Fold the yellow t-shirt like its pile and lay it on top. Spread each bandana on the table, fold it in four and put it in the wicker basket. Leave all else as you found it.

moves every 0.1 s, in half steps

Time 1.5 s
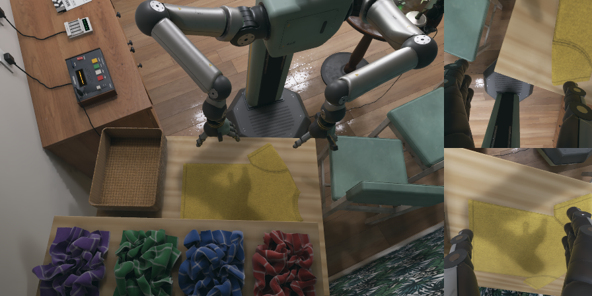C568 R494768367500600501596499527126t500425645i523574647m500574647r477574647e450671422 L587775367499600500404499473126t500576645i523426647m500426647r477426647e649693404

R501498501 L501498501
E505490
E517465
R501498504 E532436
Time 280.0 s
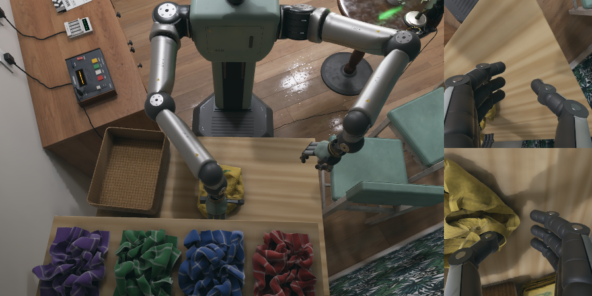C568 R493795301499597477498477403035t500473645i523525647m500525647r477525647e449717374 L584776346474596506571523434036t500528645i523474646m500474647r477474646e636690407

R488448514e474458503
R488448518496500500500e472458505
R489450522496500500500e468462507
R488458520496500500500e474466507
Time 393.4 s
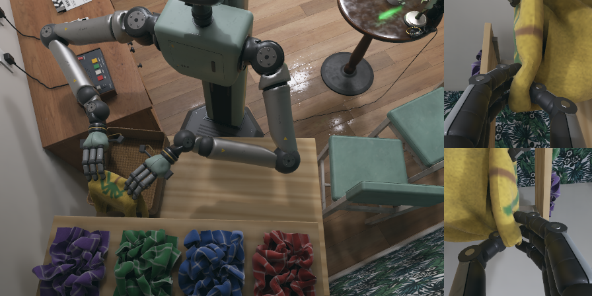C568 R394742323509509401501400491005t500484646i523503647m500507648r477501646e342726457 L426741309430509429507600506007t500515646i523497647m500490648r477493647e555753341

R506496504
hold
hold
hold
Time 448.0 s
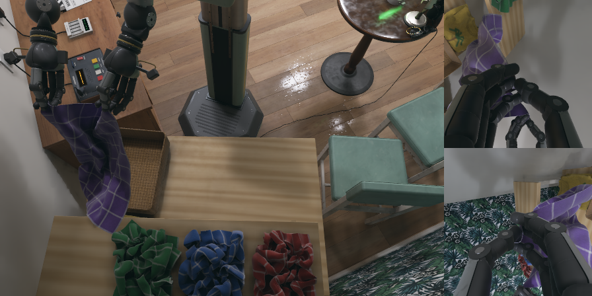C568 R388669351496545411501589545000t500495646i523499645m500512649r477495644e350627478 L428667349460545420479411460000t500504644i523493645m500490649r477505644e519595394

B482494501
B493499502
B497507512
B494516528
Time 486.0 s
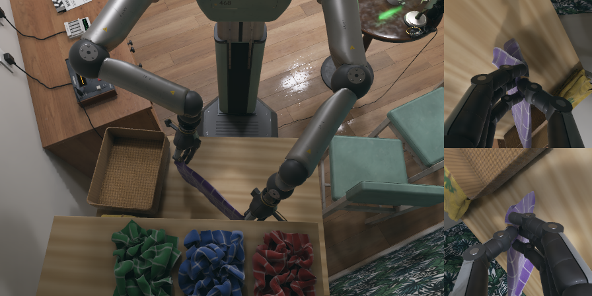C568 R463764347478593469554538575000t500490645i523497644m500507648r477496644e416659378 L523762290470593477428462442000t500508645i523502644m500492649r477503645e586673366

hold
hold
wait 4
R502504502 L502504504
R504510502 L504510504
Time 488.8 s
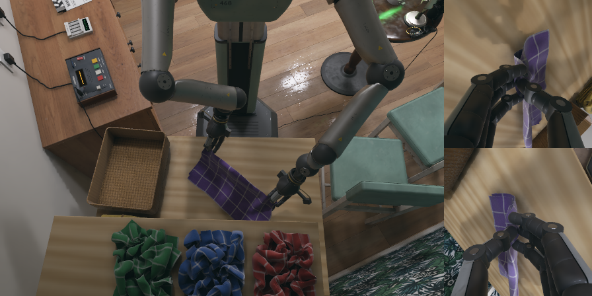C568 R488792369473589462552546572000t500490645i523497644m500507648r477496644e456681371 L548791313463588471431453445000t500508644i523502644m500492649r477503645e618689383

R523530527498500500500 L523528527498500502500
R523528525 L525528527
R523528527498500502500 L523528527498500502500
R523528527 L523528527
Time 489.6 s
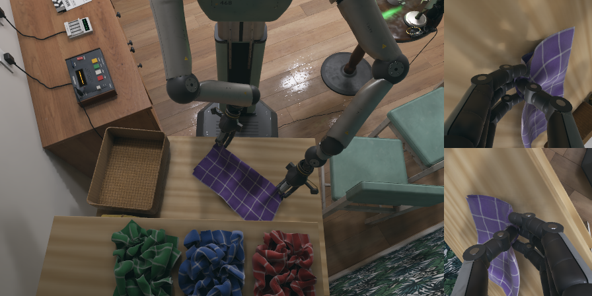C568 R499805381471587460551549571000t500490645i523497644m500507648r477496644e471696379 L559804324461587469432450446000t500508644i523502644m500492649r477504645e626694392

R519522524 L518520522
R516520520 L516518522
R514516518500500500500 L514514518
R512512516 L512512516
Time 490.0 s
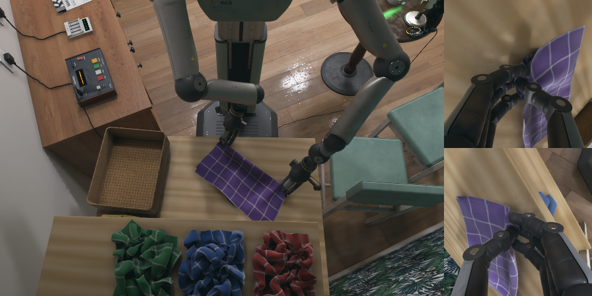C568 R503810385471587459550550570000t500490645i523497644m500507648r477496644e476700383 L563808328461587469432450446000t500508644i523502644m500492649r477504645e628695395

R508508514 L508510514
R506506510 L506506510
L502502506
hold
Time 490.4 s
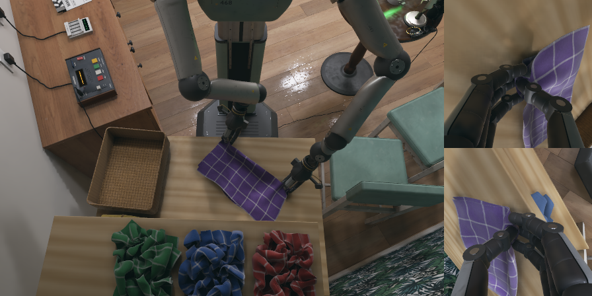C568 R505812387471587460550550571000t500490645i523497644m500507648r477496644e478702384 L565810330461587469432450446000t500508644i523502644m500492649r477504645e629696396

L498498502
hold
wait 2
R496500502 L498496500
L496496500
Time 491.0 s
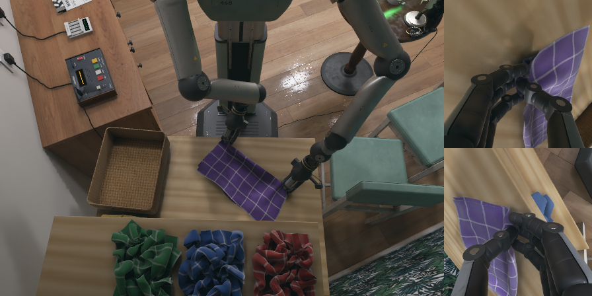C568 R504812387471587460550550571000t500490645i523497644m500507648r477496644e478702384 L565810330461587469432450446000t500508644i523502644m500492649r477504645e629696396

hold
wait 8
Rt500509495i500502500m500491496r500501500 Lt500493496i500499500m500511495r500499500
Rt500497499i500514503m500504499r500514503 Lt500505500i500486503m500498498r500486503
Rt500481500i500528503m500515499r500528503 Lt500522501i500475503m500486498r500472503
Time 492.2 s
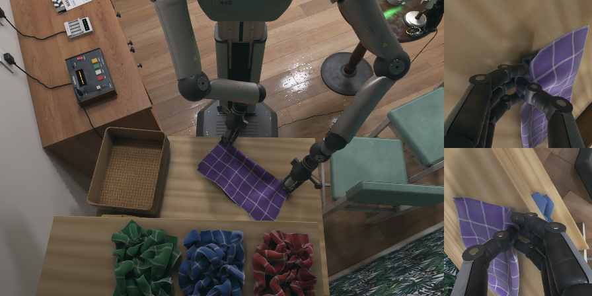C568 R504812387471587460550550571001t500490644i523503646m500508648r477502646e478702384 L564810330461587469432450446000t500509644i523497646m500491648r477498646e629696396

Rt500473500i500531502m500528499r500532502 Lt500528501i500471502m500473498r500468502
Rt500475500 Lt500527501i500472500
Ri500514499m500514499r500518499 Lt500517500r500481499
R500502506t500492500i500516500m500516500r500516500 Lm500488500r500487500
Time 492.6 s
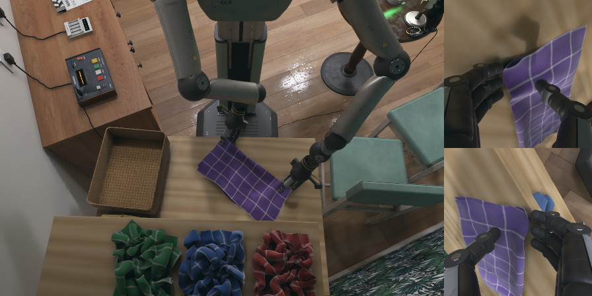C568 R504811387471587459550550570043t500465645i523526646m500526646r477526646e478702384 L564809330461586469432450447047t500535645i523470646m500470646r477471646e629696395

Ri500516500m500516500r500516500 Li500491500m500489500r500489500
R500504506i500517500m500517500r500516500 Li500492501m500490500r500490500
Ri500516501m500517501r500516501 Li500492501m500490500r500490500
Ri500508501m500516501r500516501 Li500492501m500490501r500490500
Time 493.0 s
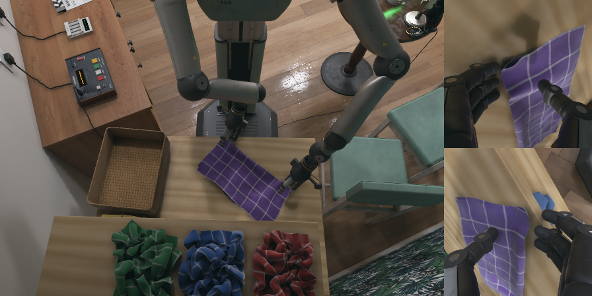C568 R504811387471587459551550570050t500463645i523542646m500531644r477531645e477701384 L563809329460586469432450447054t500538645i523467646m500466646r477466646e629696395

Ri500497501m500517502r500517502 Li500492501
Ri500494500m500518502r500518502 L506508508i500492501m500491501r500491501
R502506508i500494500m500519502r500518502 L506508510i500492501
R504504510m500520502r500519502 L508506512i500492501m500491501
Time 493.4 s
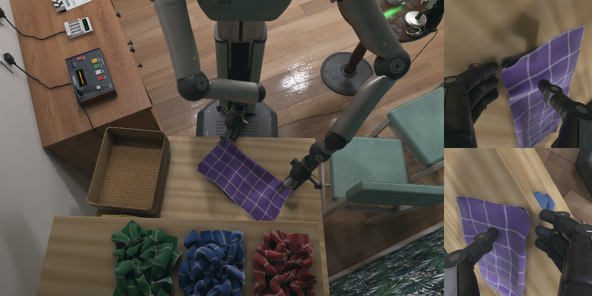C568 R504810387471587459551550570052t500463645i523537646m500532645r477532645e477701384 L564808330461586469432450447056t500538645i523465646m500464646r477464646e629695395

R508504514m500520502r500520502 L510504514i500492501
R508502514m500520502 L510502514
R508500516m500520502r500519502 L510500514i500493500m500493501
R510496516 L510496516r500495501
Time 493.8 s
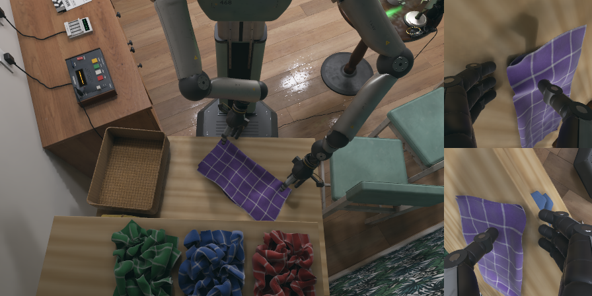C568 R506809388471587459551550570059t500463645i523536646m500539647r477538647e478702384 L566808331461587469432450446060t500538645i523461647m500460647r477460646e631695397

R510492516 L510490516i500496500m500496501
R506486514502498500500m500498500e512488496 L508482512502494498500i500499500m500498501r500499501
R504480512508494496500m500487499r500510500 L506474506508486494500i500505500m500503500r500504500
R502474508514492492500m500485499r500497500 L500472506512480490500i500506500m500506500r500506500
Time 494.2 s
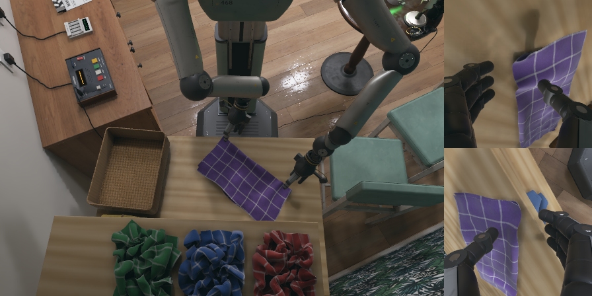C568 R508806391474588461550547573066t500463645i523536646m500546648r477551648e479699383 L568805333464588470434453441062t500538645i523459647m500458648r477458647e634692398

R500472506516492492500r500488499 L498472504512476488500m500506499r500506499
R500472504516492492500r500486499 L498470504514476486500e490484478
R500474504516490490500m500498500r500490499 L500474506514476486500e483486474
R500478500514488492500 L498478508512476490500
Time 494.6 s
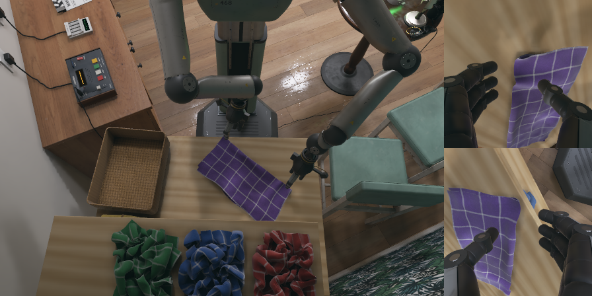C568 R508801391482594471548534581056t500463645i523536646m500537647r477538647e470692377 L568799334478594473442466426057t500538645i523463647m500463647r477464646e632689394

R498482490512482494500 L496482514512474494500
R493486476512478496500 L494484518512472494500
R489488460512476498500r500499500 L491486524512470496500
R487488446512474498500 L485488530510470496500
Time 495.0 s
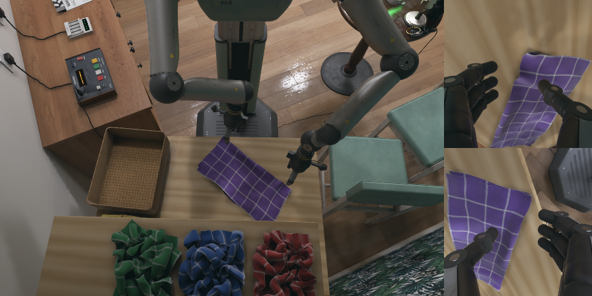C568 R507798386489597477535525590056t500463645i523536646m500536647r477537647e460685373 L567796338487597478458475413057t500538645i523464647m500463647r477464646e630689392

R485488434512474498500 L483490536510472496500
R482488426512476496500e456454487 L481490538512472496500
R482490420512476496500 L481490538512470496500
R484490418510474496500e458476497 L479492538512470496500
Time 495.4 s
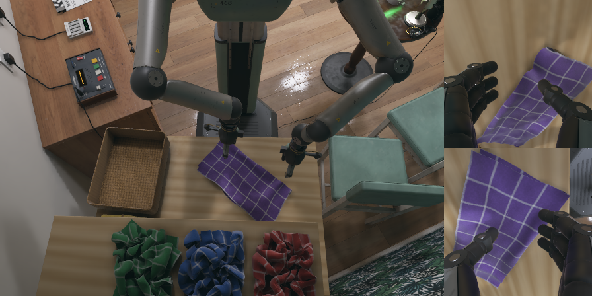C568 R503795367496599486515515598056t500463645i523536646m500536647r477536647e451675370 L563794347495599485482485403057t500538645i523464647m500463647r477464646e627691391

R486492420510474498500e466488501 L477492533512470498500
R486494424512476498500e484492500 L475494527510472496500
R488494432512476498500e496488498 L476496521510472496500
R493496442508474498500 L476498513510470498500
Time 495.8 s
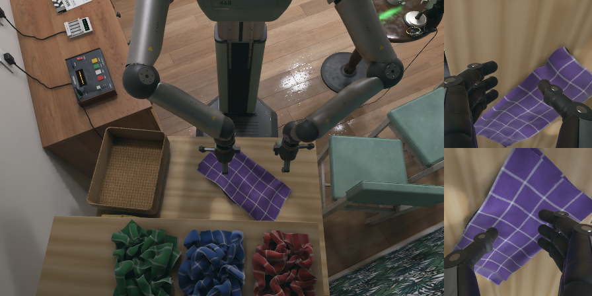C568 R501795351500600494496506600056t500463645i523536646m500536647r477536647e446673370 L558793352500600493504493400057t500538645i523464647m500463647r477464646e621694388

R497498450504468500500e514500498 L474498507508468500500
R501498456502466500500e514508500 L472498503504466500500
R501498458502466500500e522506498 L468500503502464500500
R503500458502464502500e526508499 L464500503502464500500
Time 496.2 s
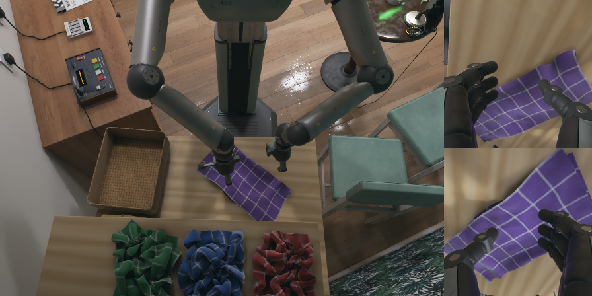C568 R501795342501600496474504597056t500463645i523536646m500536647r477536647e449672369 L553793353500600496526496404057t500538645i523464647m500463647r477464646e615697386

R505502460502464502500e530512501 L464500501502464500500e464508485
R507504464502464502500e536510499 L460502501500464502500e464498481
R509502466502466502500 L458502501500466500500e462498481
R511502466502466502500 L456502501502466500500e456502481
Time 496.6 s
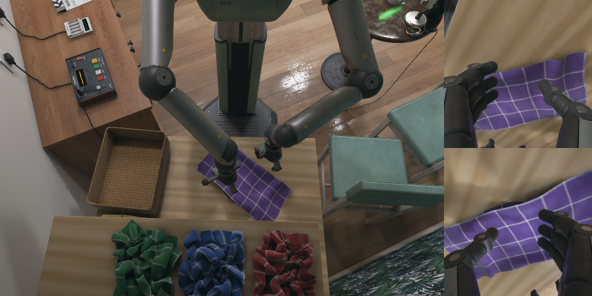C568 R503796332500600499446501584056t500463645i523536646m500536647r477536647e457674369 L543794353501600498554498416057t500538645i523464647m500463647r477464646e607698382

R511502466500464500500 L454504501502466502500e454500481
R513504470500466500500e544516507 L454506501502466502500e456498483
R513504478500470502500e544524509 L458504499502470500500
R512504484500474502500e538526511 L464504497500474500500
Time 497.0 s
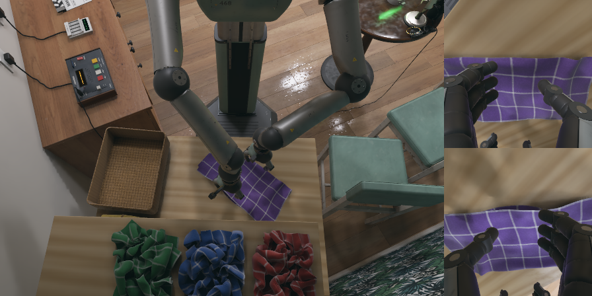C568 R506797326500600500429500570056t500463645i523536646m500536647r477536647e466676370 L535795352500600500571499430057t500538645i523464647m500463647r477464646e598698379

R508502488500482500500e530522509 L474504501500482500500
R506500494500488500500e524516507 L482500500500488500500
hold
hold
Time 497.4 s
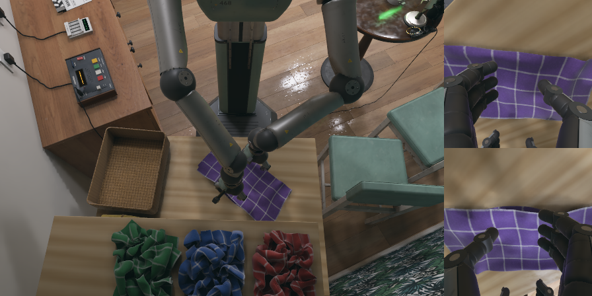C568 R507798324500600500422500562056t500463645i523536646m500536647r477536647e470679371 L531796352500600500578500438057t500538645i523464647m500463647r477464646e594699379

hold
R498498502
hold
hold
L500500502
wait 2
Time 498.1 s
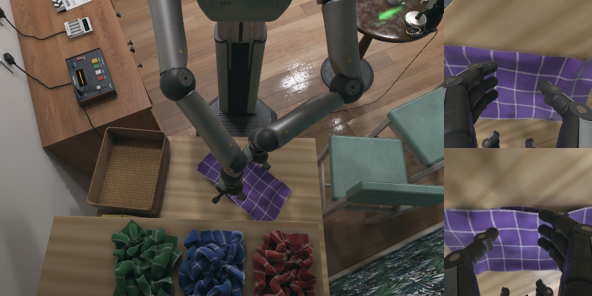C568 R507798324500600500422500562056t500463645i523536646m500536647r477536647e470679371 L531796352500600500578500437057t500538645i523464647m500463647r477464646e594699379

hold
R500504506 L502506506500500502500
R502512508 L502514508
R506522512502500502500 L504522510
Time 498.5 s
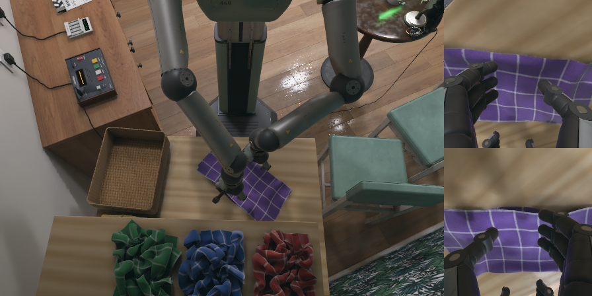C568 R508800325500600500422500563056t500463645i523536646m500536647r477536647e470680372 L531798353500600500578500437057t500538645i523464647m500463647r477464646e595700379

R508528514 L504528510
R508530512e534540521 L504530508502500502500
R502530510500500502500 L502530506
R500530508 L500530504
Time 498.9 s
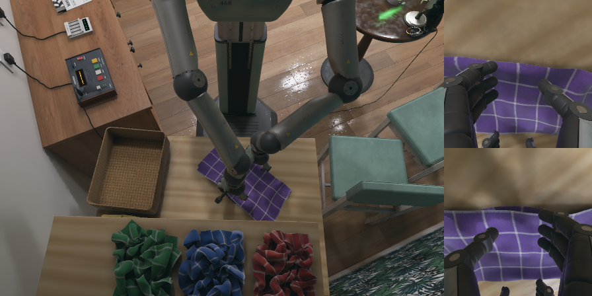C568 R509807327498600502422498563056t500463645i523536646m500536647r477536647e477688376 L532805354499600501578502437057t500538645i523464647m500463647r477464646e594703381

R500530504500500500500 L498528504
R494530504 L500526502
R498522504 L500524502
R502512502 L498518502
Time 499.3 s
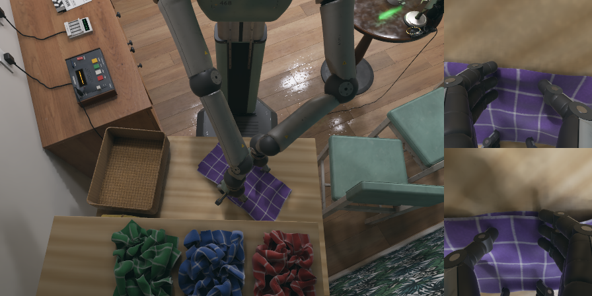C568 R509813326499600502422498563056t500463645i523536646m500536647r477536647e487696384 L532811354499600501578502437057t500538645i523464647m500463647r477464646e592705382

R500506504e506510508 L498510502
R496504506e494500498 L498504502
R494502506e496502500 L500502502
hold
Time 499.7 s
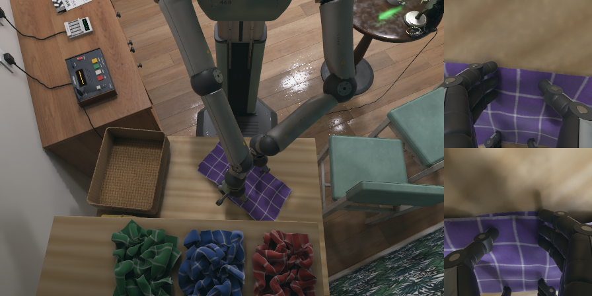C568 R510814326499600501422498563055t500463645i523536646m500536647r477536647e488697385 L532812354499600501578501437057t500538645i523464647m500464646r477464646e591706383

hold
Rt500501500i500498500m500498500r500498500 Lt500498500i500502500m500502500r500502500
Rt500505500i500495500m500495500r500495500 Lt500495500i500505500m500505500r500505500
Li500505500
Ri500495500m500495500r500495500 Lt500495500i500505500m500505500r500505500
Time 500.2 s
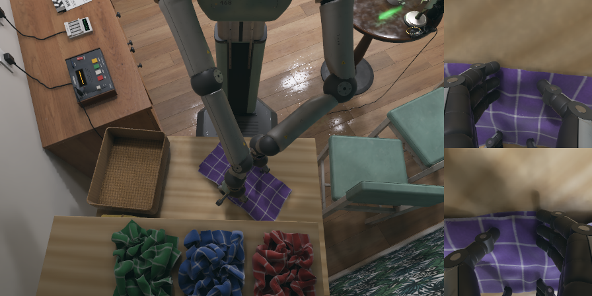C568 R510814326499600501422498563050t500465645i523532647m500533647r477533647e488697385 L532812354499600501578501437051t500536645i523468647m500467647r477468646e591706383

Rt500505500i500495500m500495500r500495500 Lt500495500i500505500m500505500r500505500
Rt500505500i500495500m500495500r500495500 Lt500495500i500506500m500505500r500505500
Rt500505500i500495500m500495500r500495500 Lt500495500i500506500m500505500r500505500
Rt500505500i500495500m500495500r500495500 Lt500495500i500506500m500505500r500505500
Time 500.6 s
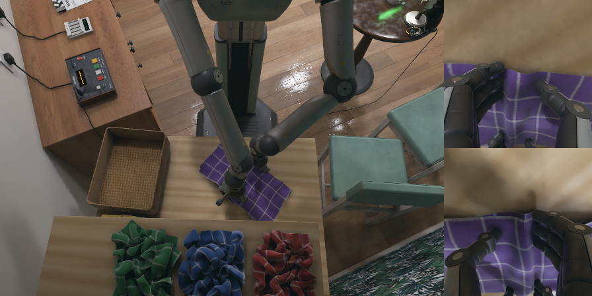C568 R510814326499600501422498563044t500468645i523528647m500530647r477529647e488697385 L532812354499600501578501437043t500532645i523473647m500472647r477472646e591706383

Rt500505500i500495500m500495500r500495500 Lt500495500i500506500m500505500r500505500
Rt500505500i500495500m500495500r500495500 Lt500495500i500506500m500505500r500505500
Rt500505500i500495500m500495500r500495500 Lt500495500i500506500m500505500r500505500
Rt500505500i500495500m500495500r500495500 Lt500495500i500506500m500505500r500505500
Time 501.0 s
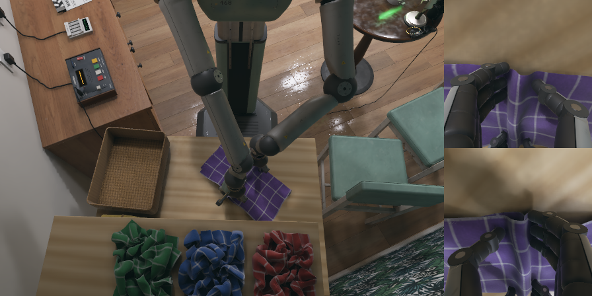C568 R510814326499600501422498563033t500473645i523521647m500524647r477523647e488697385 L532812354499600501578501437033t500528645i523480647m500478647r477478646e591706383

Rt500505500i500495500m500495500r500495500 Lt500495500i500506500m500505500r500505500
Rt500505500i500495500m500495500r500495500 Lt500495500i500506500m500505500r500505500
Rt500505500i500495500m500495500r500495500 Lt500495500i500506500m500505500r500505500
Rt500505500i500495500m500495500r500495500 Lt500495500i500506500m500505500r500505500
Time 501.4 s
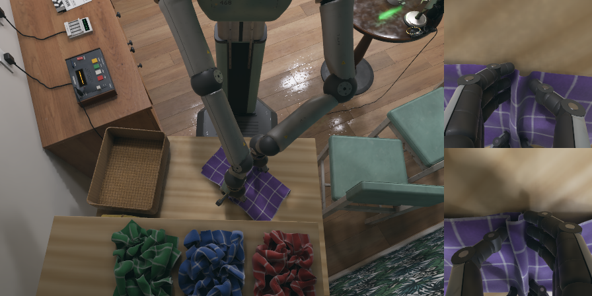C568 R509814326499600501422498563023t500478645i523516647m500519647r477518647e488697385 L532812354499600501578501437023t500524645i523487647m500483647r477484647e591706383

Ri500495500m500495500r500495500 Lt500495500i500506500m500505500r500505500
Rt500504500i500495500m500495500r500495500 Lt500495500i500506500m500505500r500505500
Rt500504500i500495500m500495500r500495500 Lt500495500i500506500m500505500r500505500
Rt500504500i500495500m500495500r500495500 Lt500495500i500506500m500505500r500505500
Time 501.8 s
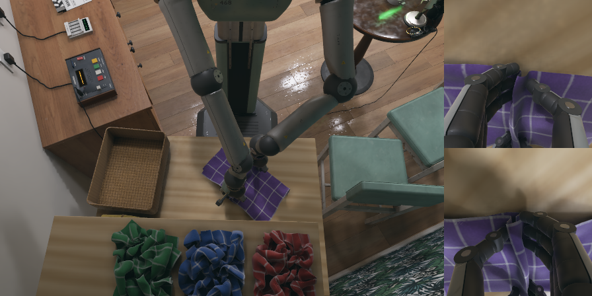C568 R509814326499600501422498563017t500480645i523510647m500515647r477513647e488697385 L532812354499600501578502437014t500519645i523494647m500488647r477489647e591706383

Rt500505500i500495500m500495500r500495500 Lt500495500i500506499m500505500r500505500
Rt500505500i500495500m500494500r500495500 Lt500495500i500506499m500505500r500505500
Rt500505500i500495500m500499500r500495500 Lt500494500m500505500r500505500
Rt500504500i500495500r500494500 Lt500494500m500506500r500506500
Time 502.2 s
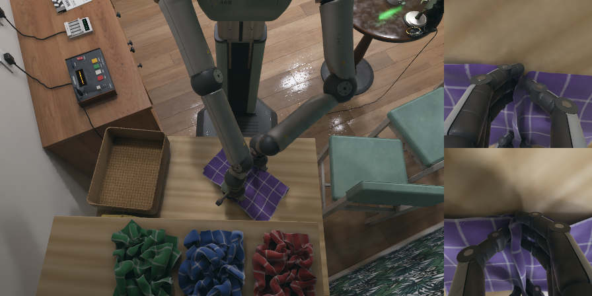C568 R509814326499600501422498563013t500483646i523505647m500513647r477509647e488697385 L532812354499600501578502437007t500516646i523500646m500491647r477494647e591706383

Rt500501499i500494499r500494499 Lt500494499r500506499
Rr500493499 Lt500497499m500502499r500502499
Rt500505498i500499499m500497499r500497499 Lt500493497i500502499m500505498r500503498
Rt500510497i500498499m500495499r500496498 Lt500489495i500504498m500507497r500504498
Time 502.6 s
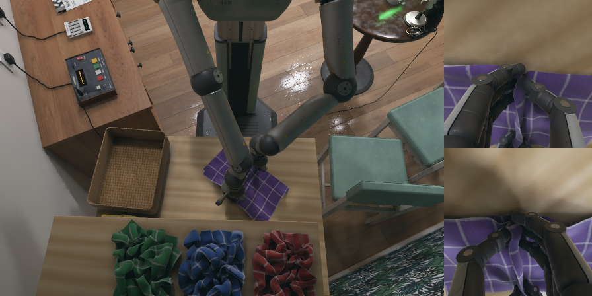C568 R509814326499600502422498562011t500483645i523501646m500513647r477506647e488697385 L532812354499600501578502437004t500514645i523501646m500492647r477496646e591706383

Rt500513496i500497498m500494498r500495497 Lt500487495i500505498m500508497r500506498
Rt500512496i500496498m500494498 Lt500488495
Rr500496498
Lr500504498
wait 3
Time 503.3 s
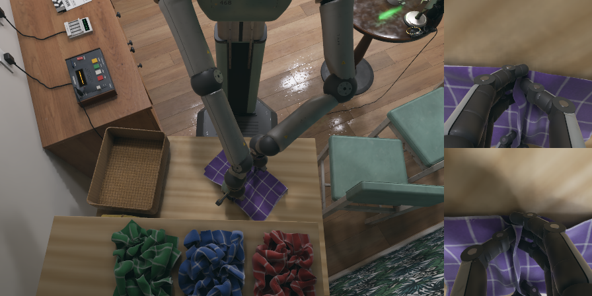C568 R509814326498600502422498563002t500490643i523499645m500511646r477504646e488697385 L532812354498600501578502437001t500511644i523505644m500492647r477499646e591706383

R496496506e492494492 L502498504
R496492506e484484482 L502494504
R496488506500502500500r500496499e480480480 L502490502
R496480504e480478480 L500484502500502500500
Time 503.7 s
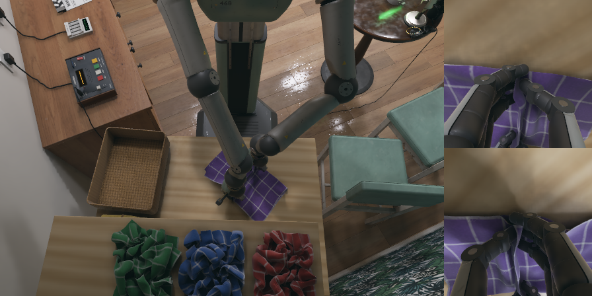C568 R509813326498600502422498563002t500491643i523498644m500511646r477504646e485694382 L532811354499600501578502437000t500510644i523505644m500492647r477499646e592705382

R496476504e476474481 L500478504
R496472504498502498500i500498500m500494499e473474477 L500476504
R498470506m500494498r500496498e472472479 L500474502
R496468506t500506497e476472481 L498472502
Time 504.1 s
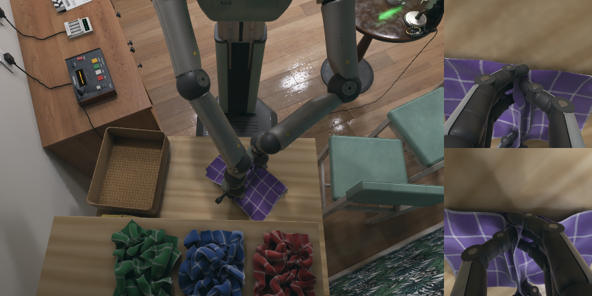C568 R509808326499600501423499564002t500491643i523497645m500510647r477503646e478687376 L532806354498600501577502437000t500510644i523505644m500492647r477499646e594703382

R496466506 L498468502498500498500
R498462504 L500464502
R500458504 L500460502
R498458504500500498500 L500458502
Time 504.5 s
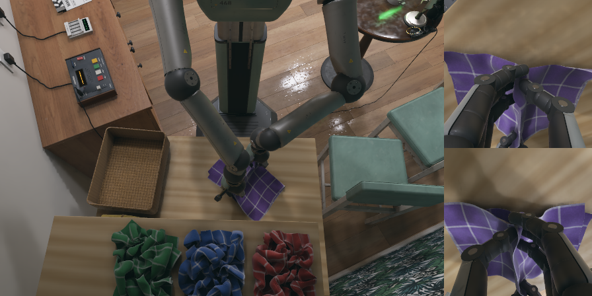C568 R509800327499600500423499564001t500491643i523497645m500510646r477502645e472680372 L532798354499600500577501437000t500510644i523505644m500492647r477499645e596701380

R498458504 L498456502500500498500e502472482
R498454504498502498500 L498454502498502498500e499460474
R496454504 L500456502e499456474
R496454504500502498500 L500456502500502498500e497458476
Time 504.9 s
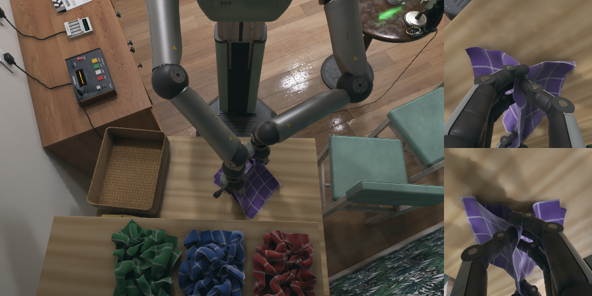C568 R509792327500600499423501564001t500491643i523497645m500510646r477502645e465672369 L532790354500600499577499436000t500510644i523505644m500492647r477499645e597693376

R498454504500504498500 L500454502500504496500e495456476
R498454504498504498500t500506498 L500454502e495452476
R496454504498504498500 L500454500500504498500e496450478
R496454506 L500454500498504498500e496450480
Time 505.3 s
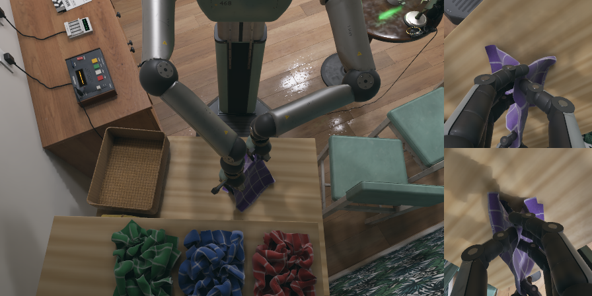C568 R509781327502600498425503566001t500491643i523497645m500510646r477502645e459665367 L532779354502600498575498434000t500510644i523505644m500492647r477499645e597683371

R496454504498502498500 L500454502498504498500e496450482
R494456506498504498500 L500456502e492448482
R494456506500504498500 L500456500500502496500e492448484
R494456504500504498500t500506497 L500456500498504496500e490448486
